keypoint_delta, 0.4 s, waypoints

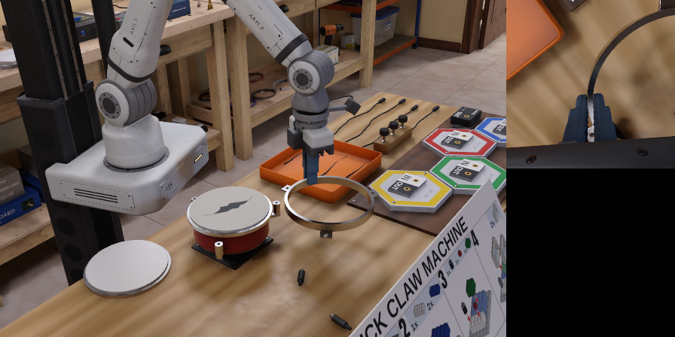R 89 565 984, -1 100 0, 34 1 -94, 6. Base. Camera 673, -3 48 88, 100 5 0

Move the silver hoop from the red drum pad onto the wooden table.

R511579500505501494501501505 B500500499
